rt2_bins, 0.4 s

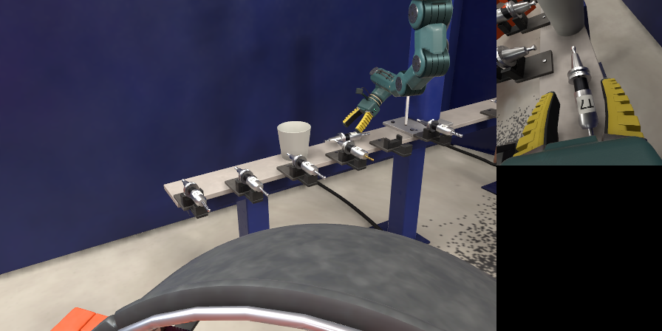R 202 280 64, -59 49 -64, 64 77 0, 66. Base. Camera -1619 -121 760, 81 40 -42, 42 -91 -6

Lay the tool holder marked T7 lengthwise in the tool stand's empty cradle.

0 122 131 95 132 132 129 72 128 128 128
